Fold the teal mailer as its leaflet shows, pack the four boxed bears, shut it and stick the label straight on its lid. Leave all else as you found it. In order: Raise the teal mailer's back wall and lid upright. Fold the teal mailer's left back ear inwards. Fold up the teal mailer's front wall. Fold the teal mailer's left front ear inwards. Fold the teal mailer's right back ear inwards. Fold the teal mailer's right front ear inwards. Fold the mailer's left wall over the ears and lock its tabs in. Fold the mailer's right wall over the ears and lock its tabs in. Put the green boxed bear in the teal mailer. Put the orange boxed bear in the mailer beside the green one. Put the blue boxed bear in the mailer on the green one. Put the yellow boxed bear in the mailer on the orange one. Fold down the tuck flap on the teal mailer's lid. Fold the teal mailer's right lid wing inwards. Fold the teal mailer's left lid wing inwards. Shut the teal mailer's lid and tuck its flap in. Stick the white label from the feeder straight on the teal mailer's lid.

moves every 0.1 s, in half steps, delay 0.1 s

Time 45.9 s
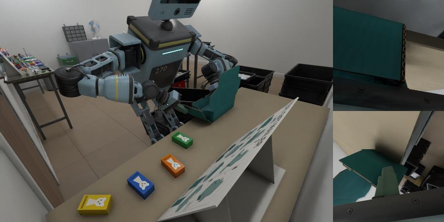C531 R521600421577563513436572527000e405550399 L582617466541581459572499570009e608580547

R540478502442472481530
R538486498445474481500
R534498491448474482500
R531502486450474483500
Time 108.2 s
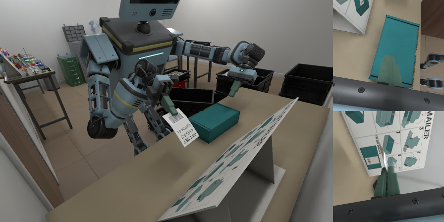C531 R508568367545541420535410473000e432601394 L568583416450574456434500575000e583559514

R571530609484506481500
R569534606482506478500
R566536605480506477500e543542589
R568538608480506477500e540542600
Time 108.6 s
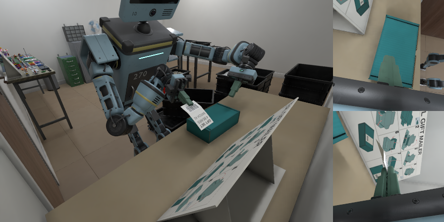C531 R524575391545523414519403484000e443609410 L568583416450575456434500575000e583559514

R565538608480506477500e540524583
R562538602478506478500e540510569
R550548582483506482500e528508556
R532552555487504486500
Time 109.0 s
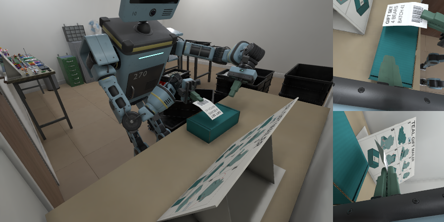C531 R536583411543505410505400497000e452612426 L568583416450574456434500575000e583559514

R515536526
R504512507
hold
hold
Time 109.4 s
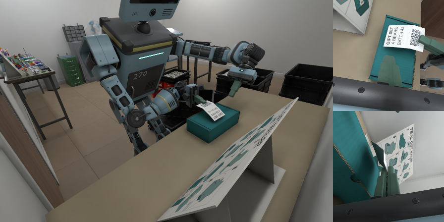C531 R539589416542500409500400500000e452613429 L568582416450574456434500575000e583559514

hold
hold
hold
R499500498
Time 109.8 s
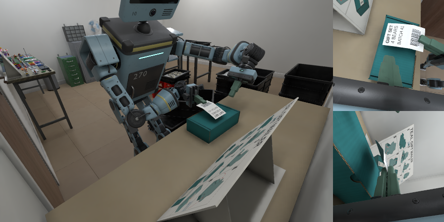C531 R539589416542500409500400500000e452613429 L568583416450574456434500575000e583559514

hold
hold
hold
R503510498500498500500 L472520472500502500500
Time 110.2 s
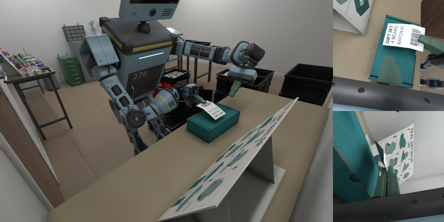C531 R539589415542500409500400500000e452613429 L568583416450574456434500575000e583559514

R505520497 L447542445500504500500
R502524496504498502500 L434552435500504500500
R502524499507498505500 L439548436500504500500
R499526503511500507500 L453548451
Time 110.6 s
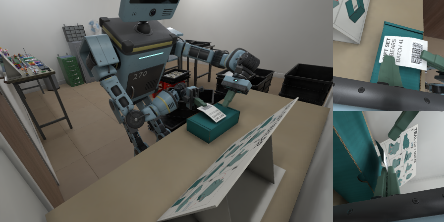C531 R540595415544504410503400496000e451614429 L554594402448574458437500577000e577563502

R498524504512500509500 L468548470
R499514505 L485540486498500501500
R499504503 L495530496
L500516500
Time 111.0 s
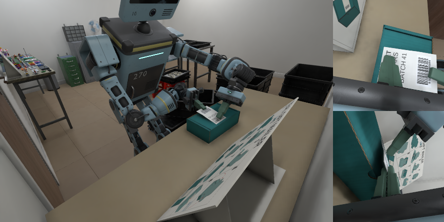C531 R540597416543510410506401492000e450615431 L551601399448574458437500577000e574567499

hold
hold
R499494503500500500514 L500506500
R496488505
